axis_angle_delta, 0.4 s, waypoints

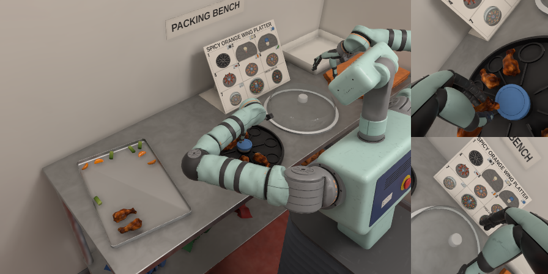R 423 -332 241, 0 0 -100, 100 0 0, 81, tips 13 -10 103, 18 89 104, 3 90 105. L 496 47 78, -9 1 -100, -99 12 9, 14, tips 12 -26 104, 18 -53 105, 3 -54 105. Base. Camera -245 819 1024, 58 -48 -66, -64 -76 -1

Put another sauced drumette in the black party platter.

right position: 0.0 -0.1 0.0; rotation: 0.41 -0.79 0.45 0.1
left position: 0.1 -11.6 -0.6; rotation: -0.07 -0.07 1.00 3.8; gripper: 0.1; thumb: 0.1 -1.0 -0.3; index: -0.1 0.4 -0.1; middle: 0.0 0.4 -0.1
base: 0.0 -0.1 0.1
